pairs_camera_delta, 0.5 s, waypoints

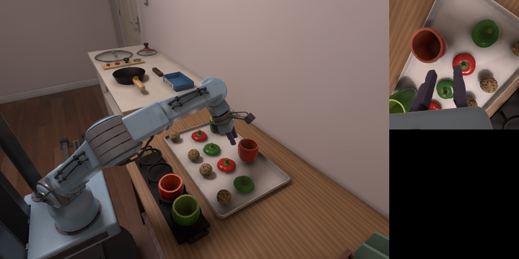R 135 40 735, 43 80 43, -29 57 -77, 31. Camera 587, 0 -81 -59

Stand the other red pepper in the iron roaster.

position x=+50 y=+4 z=+32 rotation rx=+0.0 ry=+1.5 rz=+0.5
